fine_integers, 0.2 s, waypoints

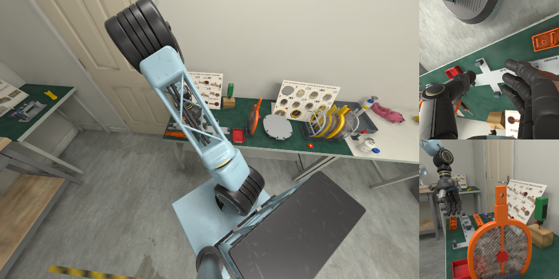R 569 -141 155, -24 -27 -93, 89 32 -32, 53, tips 0 -39 176, 30 38 178, 0 37 178, -30 37 178. Camera 0 164 911, 47 -32 -82, -55 -83 0
56942,-14143,15491,-17153,-25165,5687,5326,0,-3907,17551,3034,3751,17782,0,3750,17782,-3034,3748,17781

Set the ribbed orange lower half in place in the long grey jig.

58568,-12240,15209,-19389,-24025,4845,5400,0,-3952,17559,3034,3784,17789,0,3785,17788,-3034,3786,17788
